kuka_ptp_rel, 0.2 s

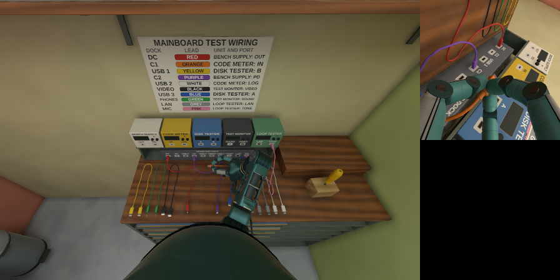R joints 27 19 91 27 -111 -81, 508 -18 133, 38 82 -42, 22 36 90, 4, tips 0 -12 152, 3 2 147, -14 8 152. Torso joints 766. Base. Head 0 50. Camera 107 0 807, 64 0 -77, 0 -100 0

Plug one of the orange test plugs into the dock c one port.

PTP_REL {A1 -5.16, A2 -4.86, A3 4.80, A4 4.52, A5 1.14, A6 19.18}
GRIP(0.0)
